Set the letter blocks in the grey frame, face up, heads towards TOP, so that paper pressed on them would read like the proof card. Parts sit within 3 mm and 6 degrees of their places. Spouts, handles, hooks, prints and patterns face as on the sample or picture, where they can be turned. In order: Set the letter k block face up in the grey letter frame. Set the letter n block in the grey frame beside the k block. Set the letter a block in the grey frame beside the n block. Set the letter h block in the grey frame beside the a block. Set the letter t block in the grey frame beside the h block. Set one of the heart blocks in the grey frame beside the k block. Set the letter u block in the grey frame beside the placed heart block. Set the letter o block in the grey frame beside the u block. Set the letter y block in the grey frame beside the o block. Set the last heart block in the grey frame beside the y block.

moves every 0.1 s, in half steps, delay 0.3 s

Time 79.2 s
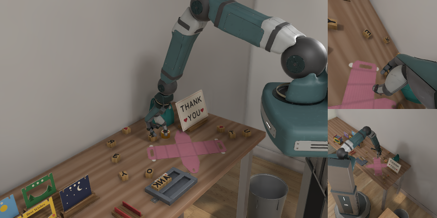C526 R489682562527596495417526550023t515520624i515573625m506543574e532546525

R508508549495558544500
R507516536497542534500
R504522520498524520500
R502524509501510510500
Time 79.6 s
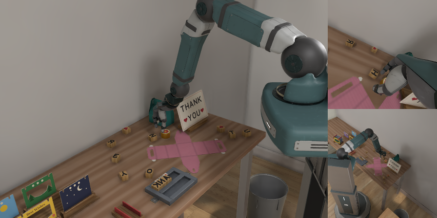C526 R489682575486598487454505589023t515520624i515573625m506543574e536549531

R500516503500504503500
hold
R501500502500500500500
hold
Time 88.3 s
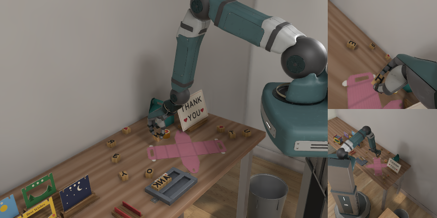C526 R488681554499600500425499566016t515524624i515568625m506543569e530544523

R533502366491488505500
R525510394493490504500
R516518426494492502500
R509526458
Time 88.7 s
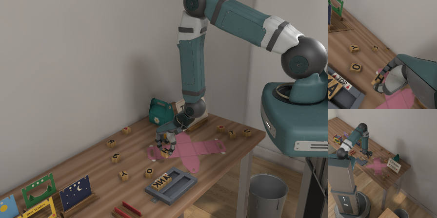C526 R496681524494600494422499562016t515524624i515568625m506543569e524541512

R503526482
R499516496
hold
hold
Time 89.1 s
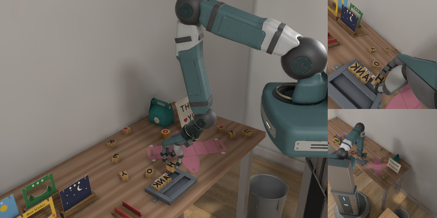C526 R500683508493599490418500557016t515524624i515568625m506543569e518545505

R499500498500500500500
hold
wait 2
R496502498503498503500t499507499i501493499m500500499
R495504497502498506500t499508499i501492499m500500497
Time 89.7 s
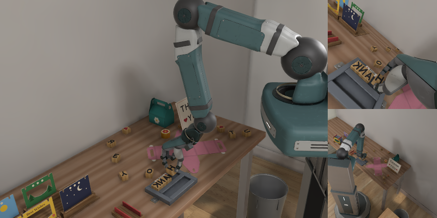C526 R500686507493599489418500557016t515524624i515568625m506543569e517547505

R495510497t500508499
R499516498501500502500i501492498m500500497
R500518500m500501498
R500516500
R499514498t502508498m500501498
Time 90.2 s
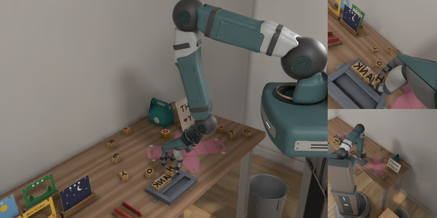C526 R500687507491599491417497556016t514525624i515567626m506544567e516549505

R499514498
R499512498500498500500
R497512497
hold
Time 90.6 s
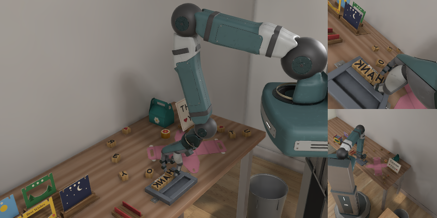C526 R499691506490599491417497556016t514524624i515567625m506545564e515553505

R497502497
hold
hold
hold
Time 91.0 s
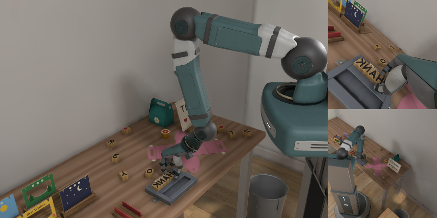C526 R499693506490599491417497556017t514524624i515567625m506545563e515555505

Rt502504499i501496499
R497498500t500501500i500500501
Rt500498500i500502500
R499496498t500496500i500504500
R499484498
R503470503t501499500i500503500m500500502
R515460514500504500500t501498500i500505500m500499506
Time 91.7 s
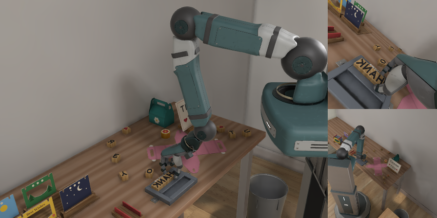C526 R499693506490599491417497555018t513523624i515568626m506545563e515555505

R532460531502510499500t501498500
R558474558502520499500t501498500m500500506
R582490580503530497500m500500506
R599498597502536496500
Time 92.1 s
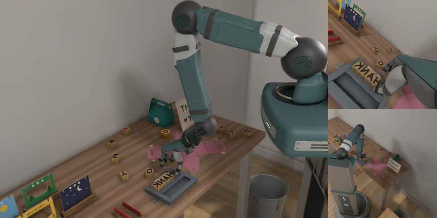C526 R500687507490599491417497556023t513520624i515572626m506544565e517549505

R605500605502540496500
R611500608502544496500m500500501
R612500609502544496500m500500501
R613500611503542495500
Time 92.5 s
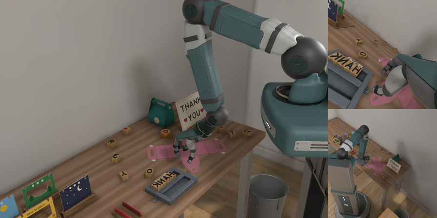C526 R515684522490599494430497571026t514518624i515576626m506544573e526547520

R613502611502540493500
R615500612500540494500
R613500611500538494500
R615500610500534494500
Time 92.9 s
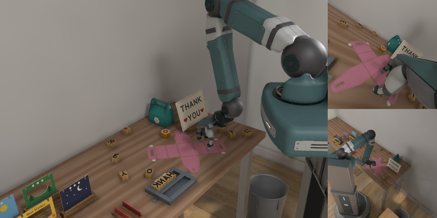C526 R537684544492600498455498589026t514518624i515576626m506544574e547546538

R610500604500530494500
R593500587500524494500
R570502566500516497500
R542510540500510497500
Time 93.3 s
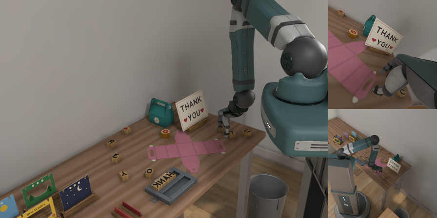C526 R559684567494600499480500598026t514518624i515576626m506544574e569544548

R521516519
hold
hold
R502500499
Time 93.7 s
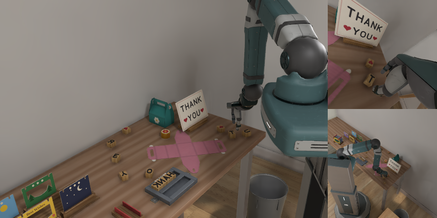C526 R574685581496600499493500600026t514518624i515576626m506544574e582544550

hold
hold
hold
R496504501
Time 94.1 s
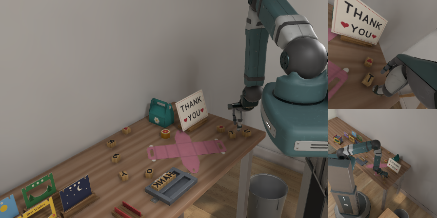C526 R575686582497600500494500600026t514518624i515576626m506544574e582545551

R490510501500498500500
R483518499502494499500
R477524498502492499500i501498500
R480528498500494500500t501504500i501495499m500500499
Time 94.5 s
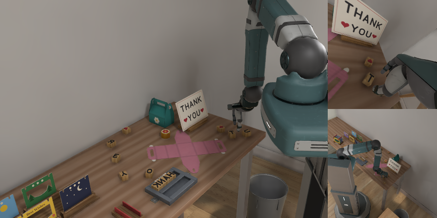C526 R574687582497600500493500600026t514518624i515576626m506544574e582546551

R486526499500496500500i500495500m500500501
R493520498t501510500i500496500m500500501
R497514500t500504500i499496500
Rt500503500i500495500
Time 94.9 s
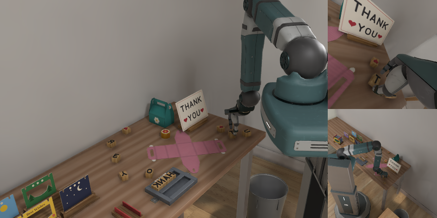C526 R570692581497600500489500599023t515520624i516572625m506544574e579551552

Rt500497500i500498500
Rt500503499i500498499m500500499
Rm500500497
R499502498498502501500t500506499i500495499
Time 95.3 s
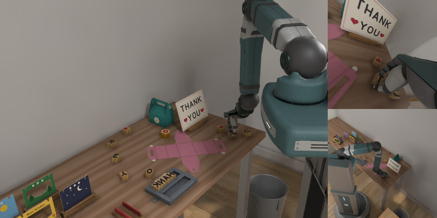C526 R570694581497600500489500599017t515525624i515569625m506543575e578554553

R502502499499512508500t500507499i501493499m500500497
R503502500500524516500m500500497
R504502499500528521500t501506499i501493499m500500497
R504504499500528518500t501505499i501495499
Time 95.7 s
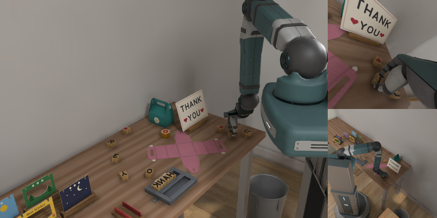C526 R570694581496600500490500599015t515526624i515568625m506543572e578554553

R504502499500518513500t500502500i500498500m500500501
R502500499t501500500i500499500m500500505
R500500500499498498500t501504500i500495499m500500504
R500502500499494496500t502507499i501492498m500500498
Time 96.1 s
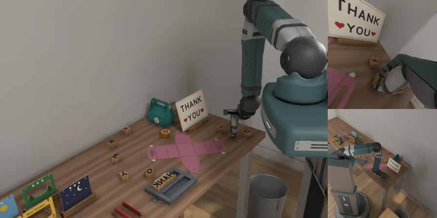C526 R570695581483599502509500600015t514526624i516568625m506544569e580555553

Rm500500497
Rt501508499m500500497
Rm500500497
R499500498m500500497
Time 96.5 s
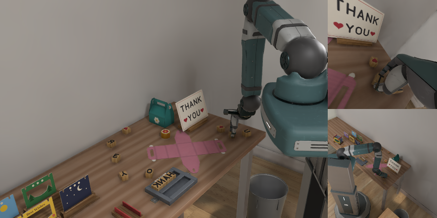C526 R570695581484599501508500600015t515525624i516568625m507543571e580555553

R499498498m500500497
R499488498
R497470497500498500500t500507498m500500497
R484448485500494500500
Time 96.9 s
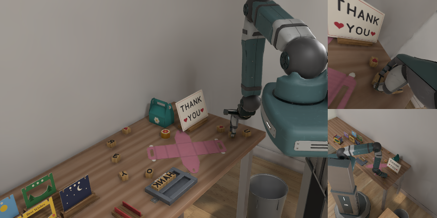C526 R570694581484599501508500600015t515526624i516568625m507543567e580555553

R466436466500490500500
R442450442500482500500m500501499
R422472422500476500500
R411488408500470500500
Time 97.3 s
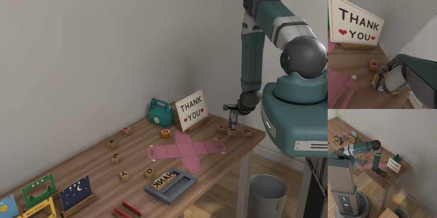C526 R568687579484599501505500600015t515526624i516568625m507543564e579549551

R405496405500466500500
R403500402498464501500
R401502400498462501500
R401502400498460501500
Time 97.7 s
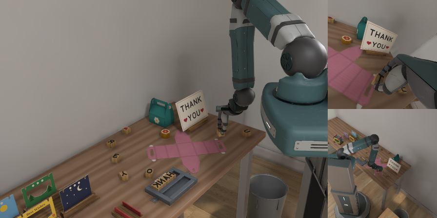C526 R552681562484599498487500599015t515526624i516568625m507544563e567542546

R401502400498460501500
R400500401498458501500
R401500400498458501500
R403500402498460501500
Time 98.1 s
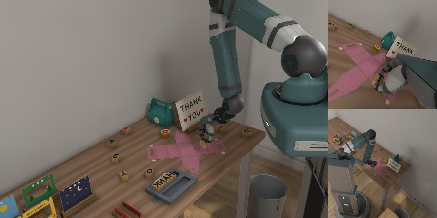C526 R533681542486599494460500592015t515526624i516568625m507544563e547543537

R409502406498462501500
R426508426500470503500
R447518448500480503500
R471524469498490501500
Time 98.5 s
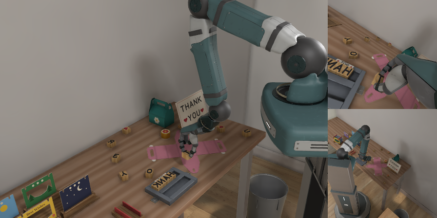C526 R514681522488599489435501576015t515526624i516568625m507544563e529543521

R488524486
R496516495
hold
hold
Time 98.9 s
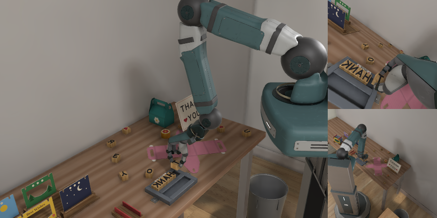C526 R505685512489599488426500567015t515526624i516568625m507544563e521546511

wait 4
R497506500498502501500
R496514498497504503500
R497514497
R496510495
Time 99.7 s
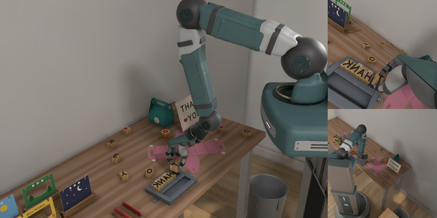C526 R505686512489599487426500567015t515526624i516568625m507544563e520548511

R495506497500498500500
R497504497
R499504498
R500506500
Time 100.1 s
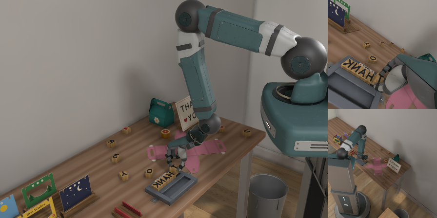C526 R504689512487598486427500568015t515526624i516568625m507544563e519551510

R500508500
R501510502
R501512502
R501514502
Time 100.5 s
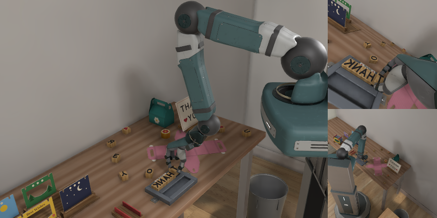C526 R503690511488598486426500568015t515526624i516568625m507544563e518552510

hold
R500504500
hold
hold
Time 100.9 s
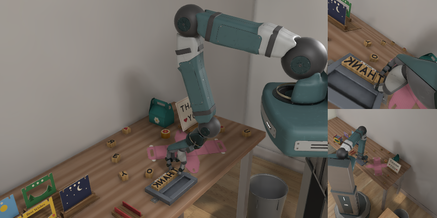C526 R504692511488598486426500568016t515525624i516567625m507544563e518555511

Rt501506499i500495499
R500498500t500502500i500498500
R500496500t500499500i500501500
R500494500t500497500i500503500
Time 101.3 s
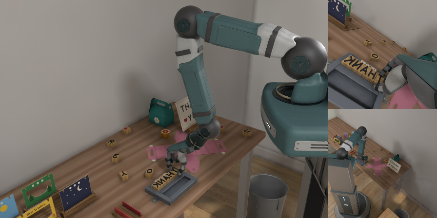C526 R504693511488598486426500568016t515525624i516567625m507544563e518555511

R500484500t500497500i500503500
R503472503500502500500t500501500i501500500
R511460516502504499500t500496500i500504500m500499504
R523458533503506497500t501496500i500505500m500500506
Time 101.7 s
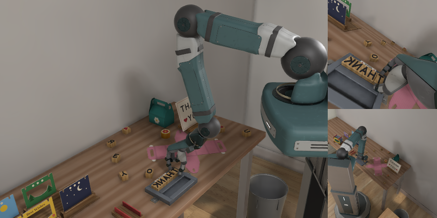C526 R504692511488598486426500568019t514523624i515569625m507544563e518555511

R543472563509510495500m500500506
R561490590512514492500m500500506
R574500608512516490500m500500505
R579500617514518488500
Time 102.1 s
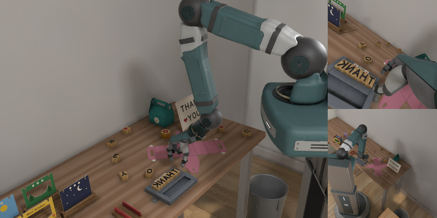C526 R507684516488599488429500570025t515519624i516574625m507544568e521547513

R581500620514518488500
R584500623512516487500
R586500622511514485500
R584500623511512485500m500500501
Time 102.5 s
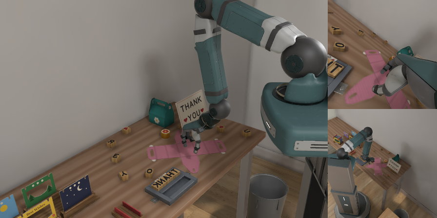C526 R520684536494600497436498577026t515518624i516575625m507544573e534545528

R584500623510510484500
R584500623510508484500
R584498620508506482500
R580500615507504484500
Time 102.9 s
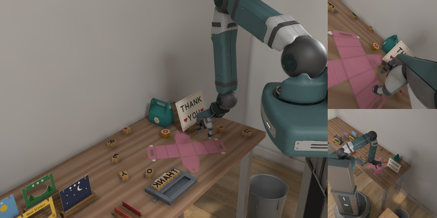C526 R539684564505600506446497584026t515518624i516575625m507544574e552544540

R566500596507502486500
R550504571504500489500
R531510539502500493500
R514514517
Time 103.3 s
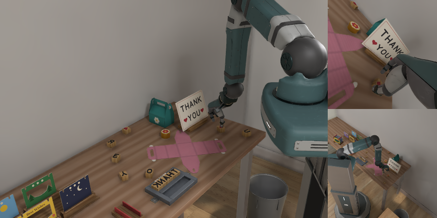C526 R556684589517598511449499586026t515518624i516575625m507544574e567544547

R505510506
hold
hold
hold
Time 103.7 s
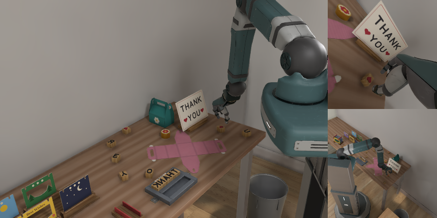C526 R561686597521597512449500586026t515518624i516575625m507544574e572547550

hold
R497506497
R495512494502498499500
R492518491502496499500
R491524489502494499500t500501500
R491528489502494499500t500504500i500497500m500500498
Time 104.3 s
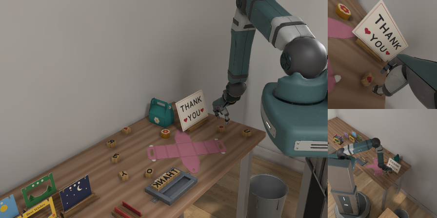C526 R561686597521597512449500586026t515518624i516575625m507544574e572548550

R493528492502496499500t500505500i500496500m499500500
R496522495t500501500i500498500
R499514498t500504500i500497500m500500499
R500508500i500496500m500500501
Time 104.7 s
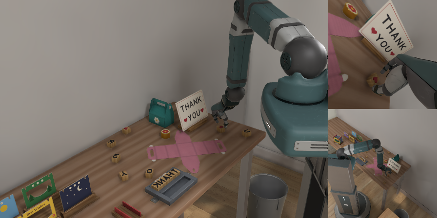C526 R559691595521597514446500584025t515519624i516575625m507544574e571552551

Rt500504500m500500501
Rt500504500i500496500m500500501
Rt500501500i500499500
R500500500498502501500t500503499i500497499m500500498
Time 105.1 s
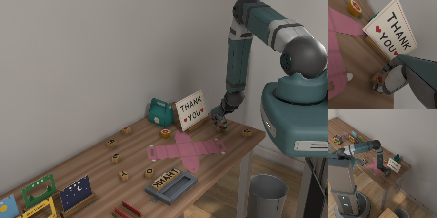C526 R559695594521597514445500584019t515524624i516571625m506544573e570556551

R501500502495510507500m500500497
R503500503492522515500t500505499i500495499m500500497
R505500503488542529500i500496500m500500497
R508500503486558539500m500500497
R510502502488568547500
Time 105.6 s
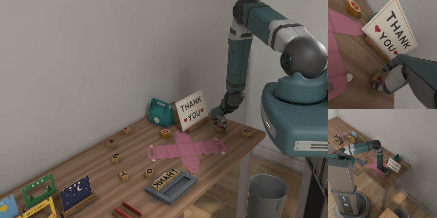C526 R559695594520597512448500585017t515525624i516569625m506544573e570556551

R508502501492570549500
R509504498499566548500
R510504497505562549500
R510506494510556549500
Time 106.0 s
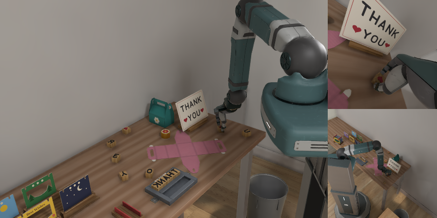C526 R559695594496600500484499599016t515526624i515569626m506544569e573556552

R509506492515550548500
R508508491519542544500
R506508492522534541500
R505508493519524534500
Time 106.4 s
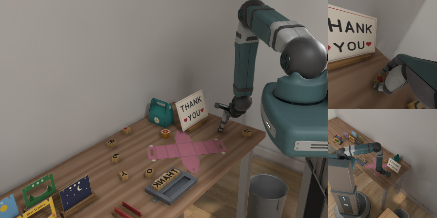C526 R560695594466594509525500597016t515526624i515569626m506544569e575560553

R502506496514516522500
R502504499508508512500
R502500499503502503500
R500488500
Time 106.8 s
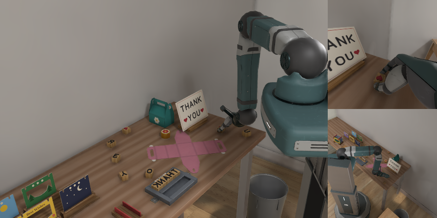C526 R560696594443575535552500585015t515526624i515569626m506544569e576570555

R497470497500498497500
R491442489497490490500
R482424476492480478500
R468428459484464463500
